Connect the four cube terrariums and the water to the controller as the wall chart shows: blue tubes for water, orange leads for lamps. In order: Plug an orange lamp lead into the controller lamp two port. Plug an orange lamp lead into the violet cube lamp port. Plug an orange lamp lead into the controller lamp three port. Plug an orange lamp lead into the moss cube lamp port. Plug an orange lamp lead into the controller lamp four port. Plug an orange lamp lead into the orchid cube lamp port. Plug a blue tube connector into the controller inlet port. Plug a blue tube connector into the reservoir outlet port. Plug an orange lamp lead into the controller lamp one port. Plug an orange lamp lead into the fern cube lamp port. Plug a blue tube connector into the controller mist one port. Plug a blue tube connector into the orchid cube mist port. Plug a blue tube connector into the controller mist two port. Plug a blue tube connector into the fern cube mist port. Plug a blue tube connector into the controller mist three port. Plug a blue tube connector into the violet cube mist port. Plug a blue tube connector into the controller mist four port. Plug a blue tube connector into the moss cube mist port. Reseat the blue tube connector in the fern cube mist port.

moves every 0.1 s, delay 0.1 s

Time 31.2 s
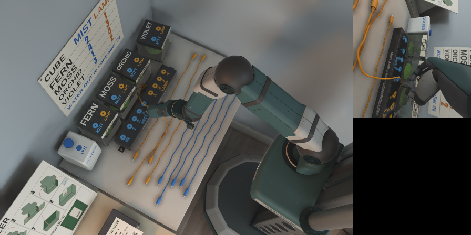C568 R474815391480572566404500471000t518537605i520551606m507544565e532689358

Rt501511494i502491494
Rt501507498i501495499
Rt501497509i498509513m500500501
Rt497475519i495536521m500499505
Rt497454518i496551516m500499507
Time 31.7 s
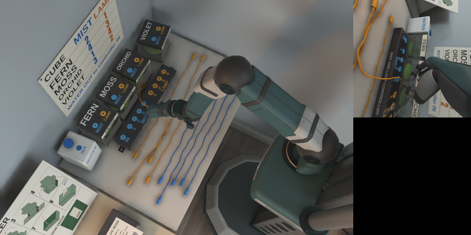C568 R474815391480572566404500471000t518537610i520553614m507544565e532689358

Rt496455509i497544505m500499507
Rt500473500m500500505
Rt500487497i500510497
hold
Rt500497499i500503499
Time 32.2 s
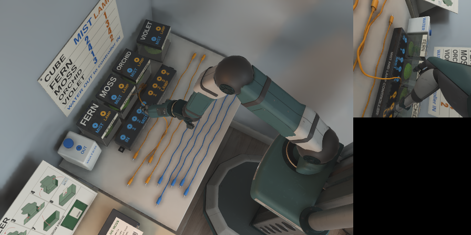C568 R474815391480572566404500471070t515489623i516604624m507543574e532689358

Rt500504501i500498500
R499500501t500517502i499489502
R498501501t500517501i499488501
R497503502t500513501i500485501
R495503503t500510500i500487500
R494503503t500513500i500488500
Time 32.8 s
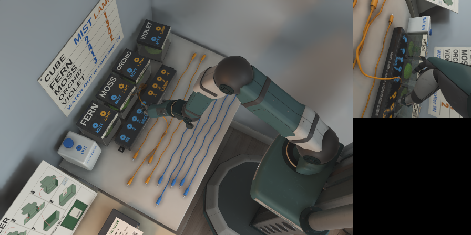C568 R473815392480572566404500471049t515504625i515592625m507543574e532689358

R495504503t500513500i500488500
R495504503t500510500i500488500
R494503503t500509500i500488500
R494503503t500509500i500489500
R494504503t500508500i500495500
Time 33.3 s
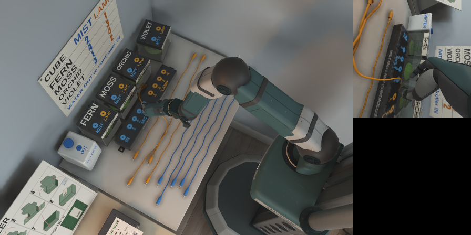C568 R470817393480572566404500471024t515519625i515573625m507543574e530692359

R494504503t500504500i500496500
R495504503t500501499
R494503503t501506498i501492498m500500499
R494503503t500502499i500498499m499500500
R494503503t500506499i500495499m500500499
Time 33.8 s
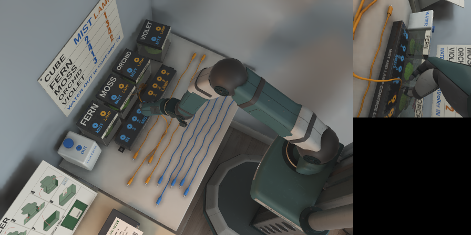C568 R467819395480572567404500471012t515527624i515565625m507543574e529695359

R495504503t500508498i500494498m500500497
R495504503t500510498i501491498
R494503503t500496501i500505501m500500502
R495503503m500500502
R495503502i499508502m500500502
